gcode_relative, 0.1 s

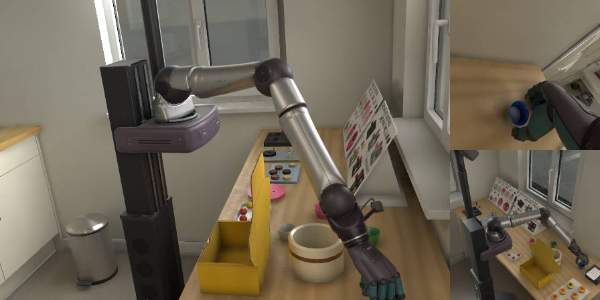R 654 -352 55, 0 0 -100, 76 -65 0, 46, tips 15 5 124, 15 89 125, 6 44 75, -10 40 66, -22 39 59. Base. Camera 630 -1221 719, -31 89 -32, 95 30 -10

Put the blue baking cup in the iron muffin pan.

G91 G1 X0.1 Y0.3 Z-2.5 A0.0 B0.0 C0.0 S45.9
